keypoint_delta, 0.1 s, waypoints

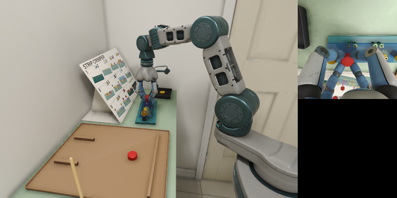R -9 365 783, 0 100 0, -76 0 -64, 25, tips 0 -22 156, 22 0 156, 0 22 156, -22 0 156. Base. Camera 1232, 0 44 90, 100 0 0

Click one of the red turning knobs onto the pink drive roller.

R500501500489500491511500509t500518491i472500484m500473485r528500485 B501500500
